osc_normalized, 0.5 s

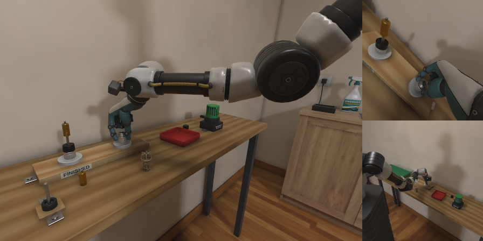R 573 -460 850, 0 0 -100, 89 -46 0, 1, tips 0 36 124, 29 59 125, 6 44 70, -10 42 62, -21 41 56. Base. Camera 359 55 1068, 5 -96 -28, -100 -6 4

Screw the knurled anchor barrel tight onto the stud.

[0.000, 0.000, 0.000, 0.000, 0.000, 0.000, 1.00, 0.046, -0.006, -0.011, -0.014, 0.006, -0.007, 0.000, 0.000, 0.000, 0.000, 0.000, 0.000, 0.000, 0.000, 0.000, 0.000, 0.000, 0.000]
